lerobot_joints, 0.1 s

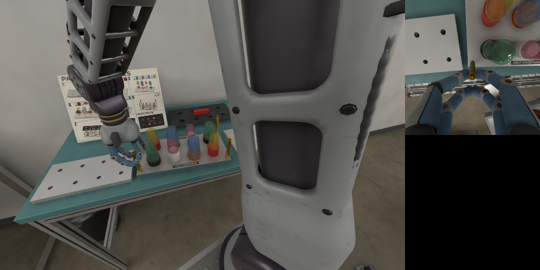R joints -24 11 120 0 49 133, 691 177 106, 1 0 -100, -32 -95 0, 6, tips 18 -11 145, 18 11 145, -18 4 146, -18 -5 145. Torso joints 369. Base. Camera 299 146 467, 66 -39 -63, -51 -86 0
{"j1.pos": -24.3, "j2.pos": 11.1, "j3.pos": 119.9, "j4.pos": -0.2, "j5.pos": 48.6, "j6.pos": 133.1, "grip.pos": 5, "thumb_x.pos": 18.3, "thumb_y.pos": -11.0, "thumb_z.pos": 145.3, "index_x.pos": 18.4, "index_y.pos": 11.4, "index_z.pos": 145.0, "middle_x.pos": -18.4, "middle_y.pos": 4.2, "middle_z.pos": 145.7, "ring_x.pos": -18.4, "ring_y.pos": -4.7, "ring_z.pos": 145.3, "t1.pos": 369.0, "forward.pos": 0.0, "left.pos": 0.0, "turn_left.pos": 0.0}

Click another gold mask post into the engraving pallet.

{"j1.pos": -24.1, "j2.pos": 11.4, "j3.pos": 119.8, "j4.pos": 0.1, "j5.pos": 48.9, "j6.pos": 132.7, "grip.pos": 0, "thumb_x.pos": 18.4, "thumb_y.pos": 19.2, "thumb_z.pos": 126.5, "index_x.pos": 18.4, "index_y.pos": -31.4, "index_z.pos": 114.1, "middle_x.pos": -18.4, "middle_y.pos": -37.4, "middle_z.pos": 110.5, "ring_x.pos": -18.4, "ring_y.pos": 35.8, "ring_z.pos": 111.5, "t1.pos": 368.6, "forward.pos": 0.0, "left.pos": 0.0, "turn_left.pos": 0.0}
